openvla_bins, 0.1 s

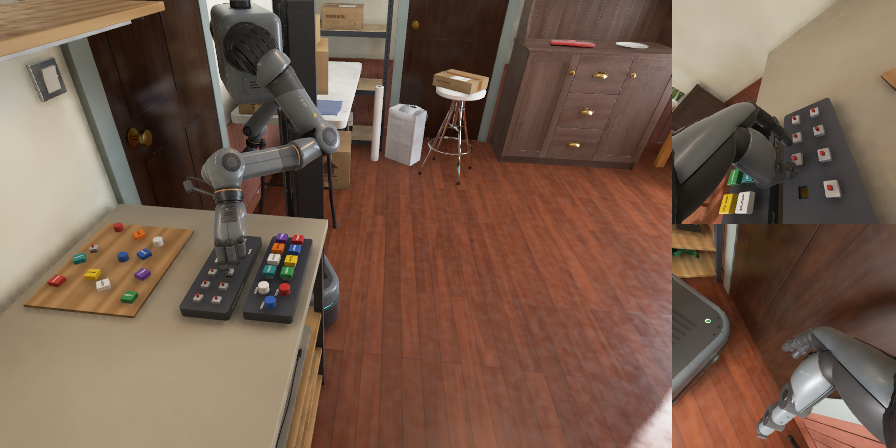R -402 -238 1886, 22 74 63, -90 40 -15, 96, tips 17 -13 122, 29 106 123, 6 107 125, -18 107 121. L -246 88 911, -1 84 54, -22 -52 82, 12, tips 17 -27 123, 25 -66 125, 6 -44 75, -13 -40 67. Base. Camera 1468, 1 -82 -58

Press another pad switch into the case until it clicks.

128 128 128 128 128 128 255 128 128 128 128 128 128 128 128 128 128 128 128 128 128 128 128 128 128 10 128 128 128 128 128 128 128 128 128 128 128 128 128 128 128
